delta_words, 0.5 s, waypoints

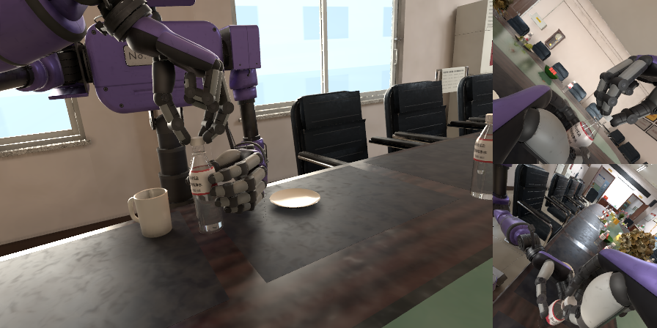R -123 99 671, 0 100 0, 93 0 38, 21, tips 27 56 217, 41 101 219, 11 104 218, -18 75 98, -39 73 89. L -113 213 672, -65 2 -76, -76 8 65, 52, tips 28 -41 218, 36 -120 219, 7 -120 219, -22 -119 213, -48 -119 191. Camera 334, -2 26 97, 100 9 0

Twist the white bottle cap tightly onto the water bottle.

R down 10 away 1 tipaway 0 close 15t502528491i497487495m499484493r499500500l501499501 L right 0 close 15t502469492i500517496m500508498r500503499l500500500
